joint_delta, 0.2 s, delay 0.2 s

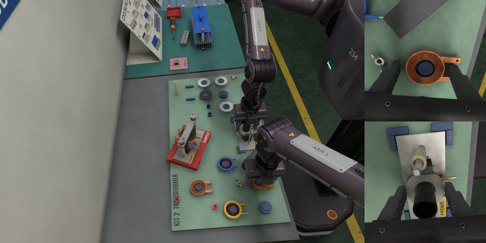R joints 107 10 -115 108 -64 9 96, 385 3 834, 0 0 -100, -100 -1 0, 57. L joints 110 52 -126 124 -66 -1 -113, 379 218 815, 0 0 -100, -100 0 0, 73. Torso joints 658. Base. Camera 587 587 1659, 4 -61 -79, -100 4 -9

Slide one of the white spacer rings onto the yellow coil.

R499499499498500501499513 L499500500498501500498475
